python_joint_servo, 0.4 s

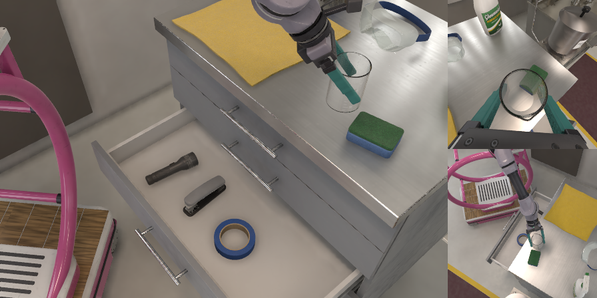R joints 102 54 22 83 -74 16 -126, 238 -914 983, 1 -62 -79, -100 -2 0, 69. Camera -442 -748 1582, 63 8 -77, 11 -99 -1
arm.servo_j([1.783, 0.947, 0.376, 1.456, -1.291, 0.286, -2.198])
arm.gripper.move(0.069)

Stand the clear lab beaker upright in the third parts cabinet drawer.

arm.servo_j([1.665, 0.822, 0.026, 1.661, -1.355, 0.003, -1.815])
arm.gripper.move(0.066)
